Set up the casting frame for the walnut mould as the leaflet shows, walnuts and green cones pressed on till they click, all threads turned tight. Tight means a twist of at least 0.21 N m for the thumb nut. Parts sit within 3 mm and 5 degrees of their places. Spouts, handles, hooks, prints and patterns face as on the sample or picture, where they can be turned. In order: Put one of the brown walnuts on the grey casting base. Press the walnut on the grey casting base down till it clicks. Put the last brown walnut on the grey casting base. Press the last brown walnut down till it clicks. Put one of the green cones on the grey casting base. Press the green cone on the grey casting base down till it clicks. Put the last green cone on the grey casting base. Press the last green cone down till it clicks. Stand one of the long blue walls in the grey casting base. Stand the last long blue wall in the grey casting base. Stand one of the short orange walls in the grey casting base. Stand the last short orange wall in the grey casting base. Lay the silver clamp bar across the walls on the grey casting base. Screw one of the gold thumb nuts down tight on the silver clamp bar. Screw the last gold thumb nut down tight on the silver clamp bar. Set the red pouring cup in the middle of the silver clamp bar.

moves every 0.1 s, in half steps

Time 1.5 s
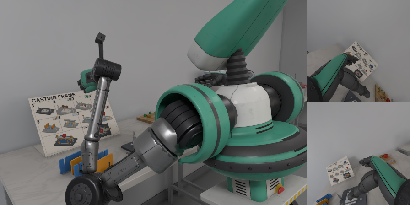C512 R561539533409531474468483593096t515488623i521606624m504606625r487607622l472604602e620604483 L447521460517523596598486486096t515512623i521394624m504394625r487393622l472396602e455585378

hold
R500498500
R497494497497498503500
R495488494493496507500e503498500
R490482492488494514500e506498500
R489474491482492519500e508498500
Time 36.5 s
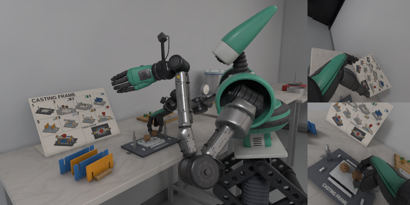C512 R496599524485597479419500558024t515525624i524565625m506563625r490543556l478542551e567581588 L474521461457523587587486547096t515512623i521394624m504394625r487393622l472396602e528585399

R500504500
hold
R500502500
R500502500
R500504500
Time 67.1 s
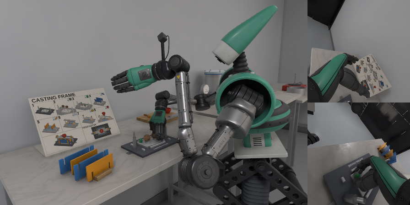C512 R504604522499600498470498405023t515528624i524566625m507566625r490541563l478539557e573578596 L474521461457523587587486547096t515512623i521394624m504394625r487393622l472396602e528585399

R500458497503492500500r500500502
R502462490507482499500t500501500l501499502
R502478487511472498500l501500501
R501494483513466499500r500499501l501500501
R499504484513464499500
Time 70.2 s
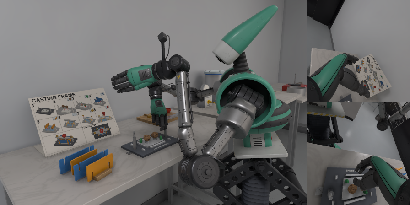C512 R505587515495598519522520405021t515530624i524566625m507566625r490540566l479539559e553565583 L474521461457523587587486547096t515512623i521394624m504394625r487393622l472396602e528585399

R500464500
R500482500
hold
hold
R500500500501500501500
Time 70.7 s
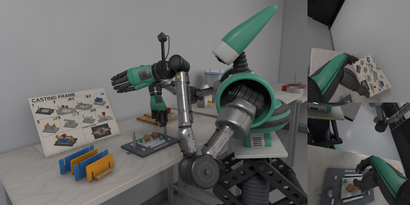C512 R505583515495598519522519404022t515528624i524566625m507566625r490540566l479539559e552563583 L474521461457523587587486547096t515512623i521394624m504394625r487393622l472396602e528585399

B500503500
B499511500
B497522501
B495533502
B494542502
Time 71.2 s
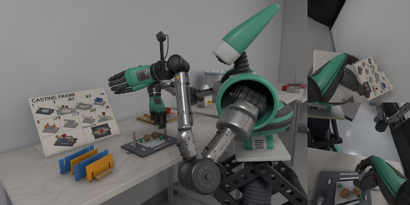C512 R503583506495598519523520405022t515528624i524566625m507566625r490540566l479539559e550563575 L472521452457523587587486547096t515512623i521394624m504394625r487393622l472396602e527585392

B494548502
B493552502
B493553503
B493553503
B493549503
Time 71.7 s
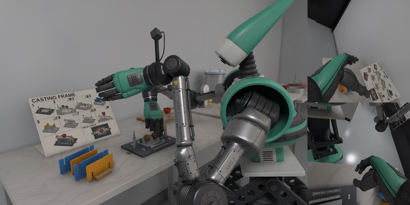C512 R498583478495598519523520405022t515528624i524566625m507566625r490540566l479539559e545563549 L468521424456523587587486548096t515512623i521394624m504394625r487393622l472396602e523585366

B494544502
B495537502
B497528501
B498517501
hold
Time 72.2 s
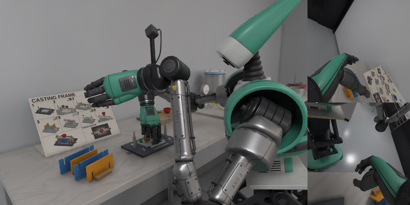C512 R495583462495598520524521405022t515528624i524566625m507566625r490540566l479539559e541563532 L465521408456523587587486548096t515512623i521394624m504394625r487393622l472396602e520585348

hold
hold
hold
hold
R500480497i500499500m500499500
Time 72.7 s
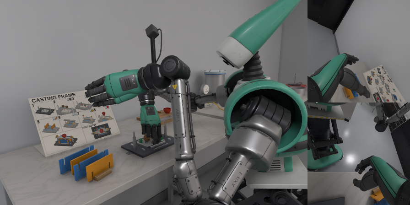C512 R496583463495598519524520405022t515528624i524566625m507566625r490540566l479539559e541563532 L465521409456523587587486548096t515512623i521394624m504394625r487393622l472396602e520585348

R497460500500502500500
R489454502496510498500
R476464503493520498500
R463482504489530497500
R456496505488536495500
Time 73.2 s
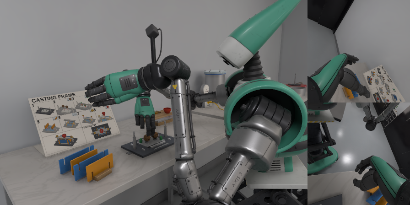C512 R490575463499599514509514401021t515528624i524565625m507565625r490540566l479539559e539560531 L465521409456523587587486548096t515512623i521394624m504394625r487393622l472396602e520585348

R454508506488538495500
R454508506486538496500
R456508505486538496500
R456506505486540496500
R455506503486540496500
